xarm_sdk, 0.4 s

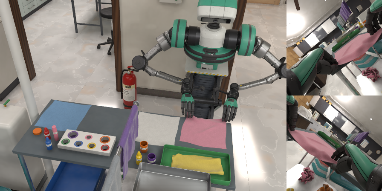R 401 -74 12, 61 11 -79, 78 13 61, 13, tips 15 34 123, 21 62 125, 4 63 125, -13 60 122, -28 62 110. L 396 125 13, 61 -11 -78, -77 14 -62, 0, tips 15 -42 125, 21 -54 127, 4 -51 125, -13 -47 121, -27 -49 109. Base. Camera 1743 -104 1115, -79 -15 -59, -19 98 1
right.set_servo_cartesian([400.7, -73.7, 11.6, 142.1, -0.1, 99.8])
right.set_gripper_position(119)
right.move_thumb(15.5, 34.0, 123.4)
right.move_index(20.8, 62.3, 124.9)
right.move_middle(3.9, 62.7, 125.1)
right.move_ring(-12.6, 60.0, 122.0)
right.move_little(-27.9, 61.5, 109.7)
left.set_servo_cartesian([395.7, 125.4, 13.0, -141.4, 0.3, -100.3])
left.set_gripper_position(0)
left.move_thumb(14.8, -41.9, 124.8)
left.move_index(21.2, -54.3, 126.7)
left.move_middle(3.7, -50.9, 125.2)
left.move_ring(-12.7, -46.8, 121.2)
left.move_little(-27.3, -48.7, 109.5)
base.move(0.0, 0.0, 0.0)

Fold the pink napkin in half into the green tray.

right.set_servo_cartesian([396.6, -74.0, 11.4, 142.1, -0.1, 99.8])
right.set_gripper_position(35)
right.move_thumb(15.2, 37.5, 124.2)
right.move_index(20.8, 56.9, 125.0)
right.move_middle(3.9, 54.9, 125.1)
right.move_ring(-12.6, 50.6, 121.6)
right.move_little(-27.5, 51.6, 108.7)
left.set_servo_cartesian([395.9, 126.4, 10.5, -141.7, 0.4, -100.2])
left.move_thumb(17.1, -61.4, 116.7)
left.move_index(19.7, -38.6, 120.5)
left.move_middle(4.2, -45.8, 122.7)
left.move_ring(-12.6, -47.5, 122.0)
left.move_little(-27.1, -49.4, 109.4)
base.move(0.1, 0.0, 0.0)
